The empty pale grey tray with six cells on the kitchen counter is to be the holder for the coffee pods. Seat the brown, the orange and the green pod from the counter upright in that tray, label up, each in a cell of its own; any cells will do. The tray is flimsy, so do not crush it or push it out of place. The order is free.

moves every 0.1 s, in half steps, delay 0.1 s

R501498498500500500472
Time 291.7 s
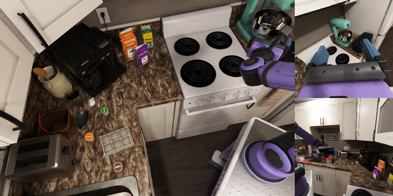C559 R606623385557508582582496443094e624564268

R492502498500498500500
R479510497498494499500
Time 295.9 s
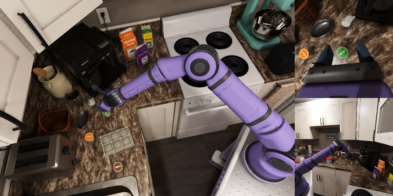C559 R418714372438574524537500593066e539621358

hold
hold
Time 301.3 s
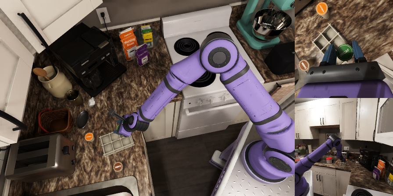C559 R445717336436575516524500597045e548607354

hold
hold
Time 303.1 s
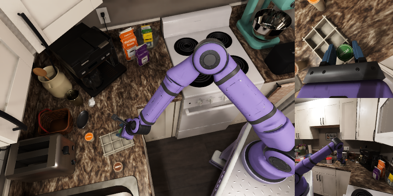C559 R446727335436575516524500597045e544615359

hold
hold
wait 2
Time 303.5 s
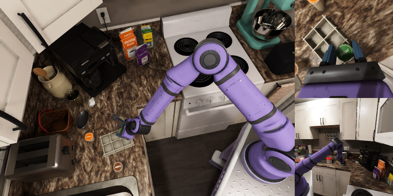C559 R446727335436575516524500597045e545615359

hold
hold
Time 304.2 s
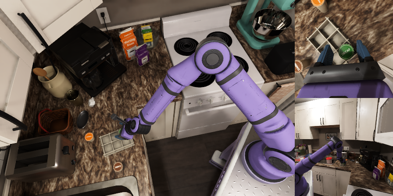C559 R446723334436575515523500597065e545612357

R494458413500484500500e494470460
R492474397500482500500e483486461
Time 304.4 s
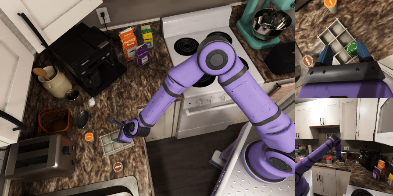C559 R445717326435575511517500598065e546607353

R492488393500482500500e474498461
R494496394500484500500e468504463
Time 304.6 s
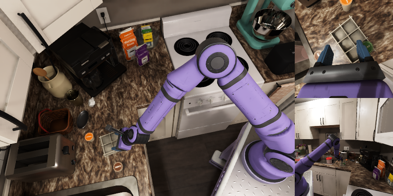C559 R444715314434575507510500599065e544606349

R495506405500486500500e468512470
R495510416500486500500e468516474
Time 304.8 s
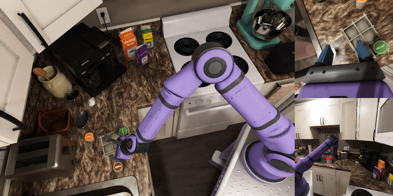C559 R443716303434575503505500600065e541606344

R494516436500490500500e471520482
R498520453500494500500
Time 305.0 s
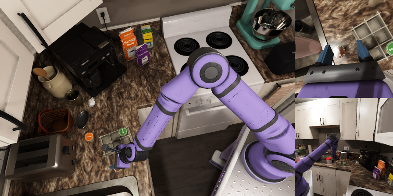C559 R443717294434575500500500600065e538607341

R498522471
R500518487
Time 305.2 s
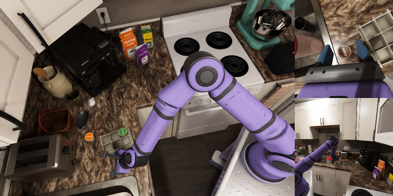C559 R442720290434575499498500600065e535610340

R503510495
hold
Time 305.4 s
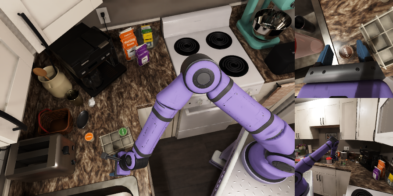C559 R442722289434575499498500600065e533612340

R503498499
hold
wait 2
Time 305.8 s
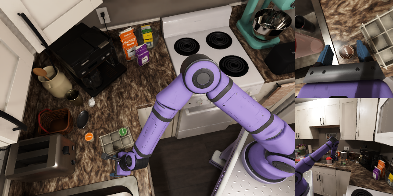C559 R442722289434575499498500600065e533612340

R502506501
R501514503
R503520503
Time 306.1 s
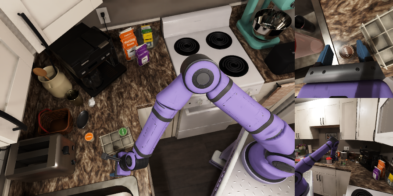C559 R442723289434575499498500600065e532613340

R504522502
R502518501
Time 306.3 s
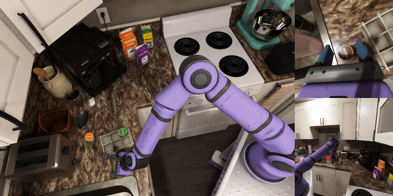C559 R442725289434575499498500600065e532615341

R500510500
R503504499
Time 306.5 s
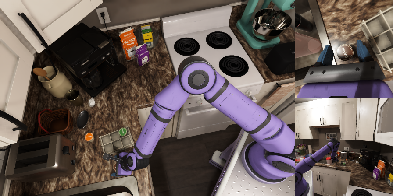C559 R442727290434575499498500600065e531617342

hold
hold
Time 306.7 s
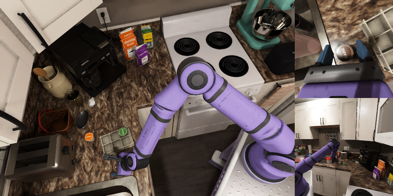C559 R442728290434575499498500600065e530618342

hold
R501498498500500500477
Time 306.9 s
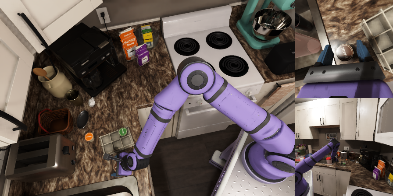C559 R442728290434575499498500600065e530618342

hold
hold
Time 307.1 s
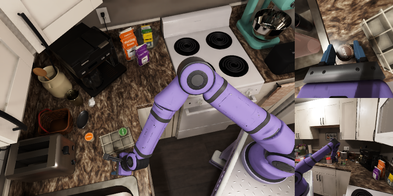C559 R442728290434575499498500600046e530618342

hold
hold
R503498499500500500495
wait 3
R500484500
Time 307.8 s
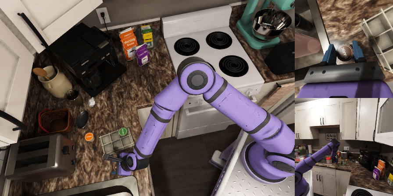C559 R442728289434575499498500600046e530618342

R498466504
R493442515502504501500e525458489
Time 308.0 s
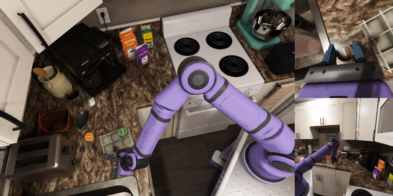C559 R442726290434575498498500600046e531617341

R485428533502510501500e534448485
R471434557500512500500
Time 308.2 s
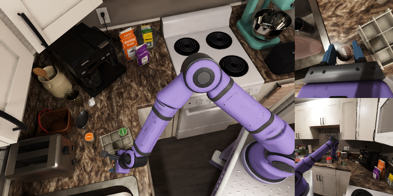C559 R441719292434575500500500600046e533612340

R459450578500512500500
R453474588500512500500
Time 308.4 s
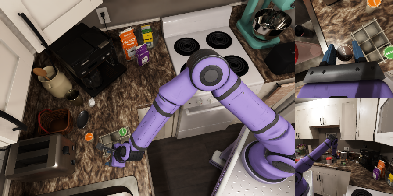C559 R437713300434575503505500600046e537607338

R452490590500512500500
R455504583500512500500e489526519
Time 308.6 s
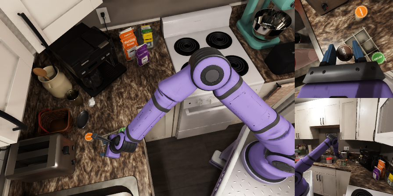C559 R431711309435575506510500600046e538605338

R463512571499510502500
R472520555501508503500
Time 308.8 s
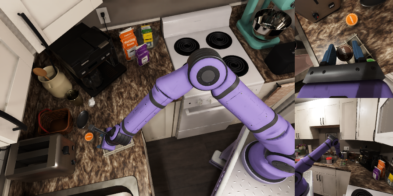C559 R426712318435575509514500599046e537608340

R480526539502504501500
R489524519
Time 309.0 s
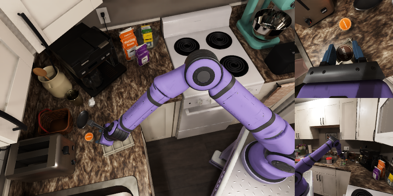C559 R423715324435575511516500599046e535611342

R497520507
R501510503
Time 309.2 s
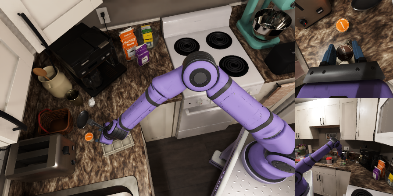C559 R422718326435575511516500599046e533614343

R502504501
hold
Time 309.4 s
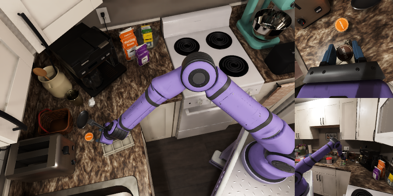C559 R422719326435575511516500599046e533615344

hold
hold
R501504498
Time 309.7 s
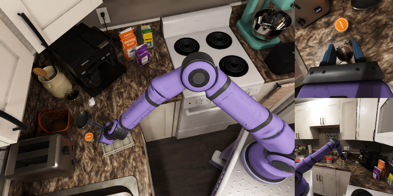C559 R422719326435575511516500599046e533615344

R501512498
R503522499
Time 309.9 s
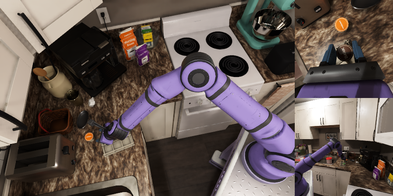C559 R422720326435575511516500599046e533616344

R503526499
R503524499
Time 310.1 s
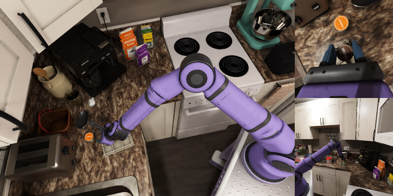C559 R422723326435575511516500599046e532617344

R503518499
R503512499
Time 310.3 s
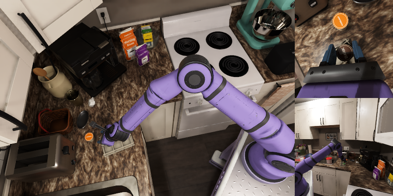C559 R422726326435575511516500599046e531620345

R501506498
R501502498
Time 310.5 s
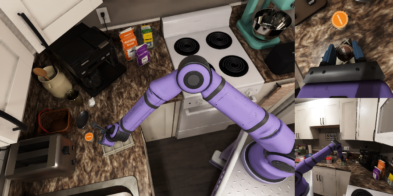C559 R422727326435575511516500599046e530621346

hold
hold
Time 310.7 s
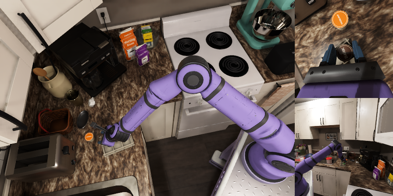C559 R422728326435575511516500599046e530621346

hold
R503496499500500500520
hold
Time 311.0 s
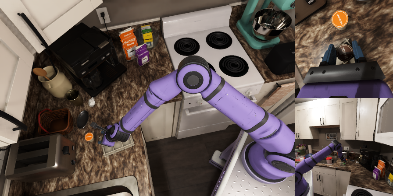C559 R422728326435575511516500599046e530621346

hold
hold
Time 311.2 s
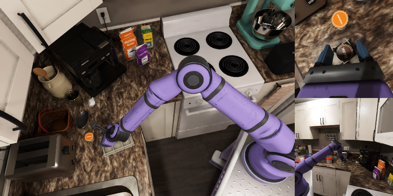C559 R422727326435575511516500599066e530621346

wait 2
R500482500
R493464501e507484494
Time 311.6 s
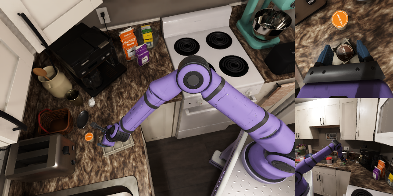C559 R422727326435575511516500599066e530621346

R472446503499500502500
R450440508501500503500
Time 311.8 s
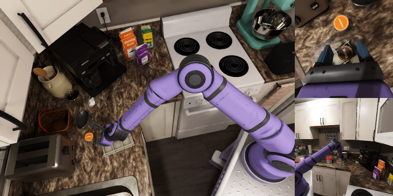C559 R420723326435575511516500599066e531619345

R428456508501500503500
R421486510
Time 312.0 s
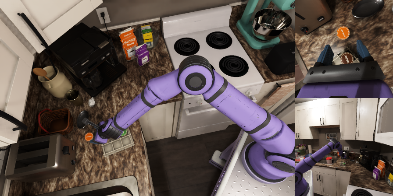C559 R413716327434574511516500599066e530617342

R432510513501500503500e463562503
R448522507
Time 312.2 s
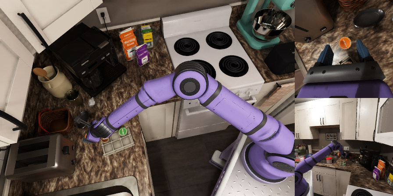C559 R405716329434574511516500599066e527622341

R472526504
R488522501
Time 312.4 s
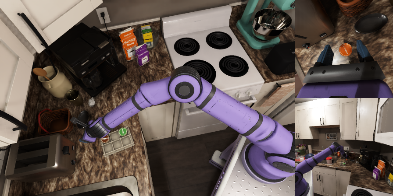C559 R400719329433574511516500599066e523629341

R497512501
hold
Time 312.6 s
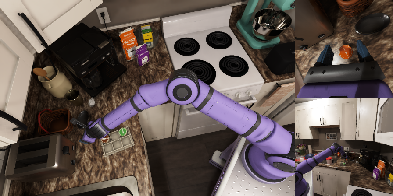C559 R399722330433574511516500599066e522631341

R503498499
hold
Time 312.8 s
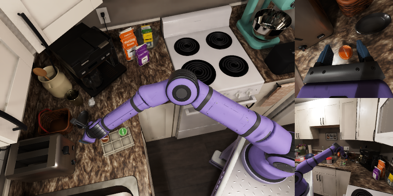C559 R399722330433573511516500599066e521632341

hold
R503504499
R503514499
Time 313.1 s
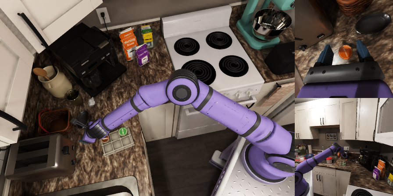C559 R399722330433573511516500599066e521632341

R503520497
R503522499
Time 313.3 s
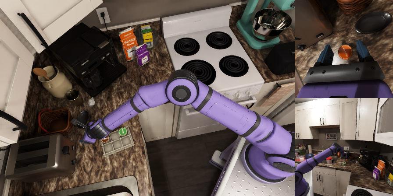C559 R399724330433573511516500599066e521633340

R502516501
R502510501
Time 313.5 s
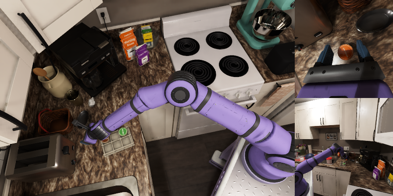C559 R399726329433573511516500599066e520634340

hold
hold
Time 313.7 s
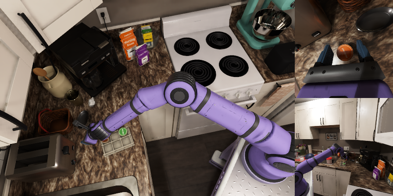C559 R399728330433573511516500599066e520635340

hold
R501498498500500500477
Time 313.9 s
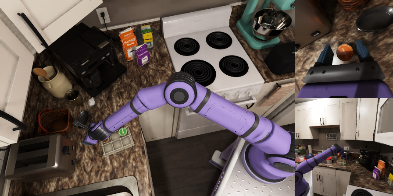C559 R399728330433573511516500599066e520635340

hold
R503498499
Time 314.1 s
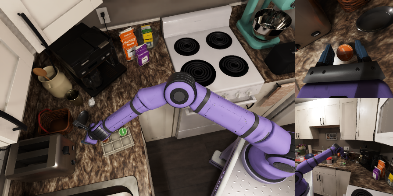C559 R399728329433573511516500599049e520635340

R503498499500500500495
hold
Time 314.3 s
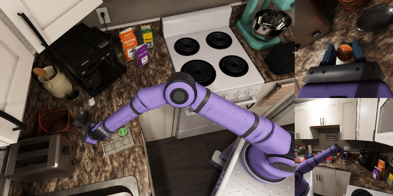C559 R399728329433573511516500599046e520635340

hold
R503486499
R505470498
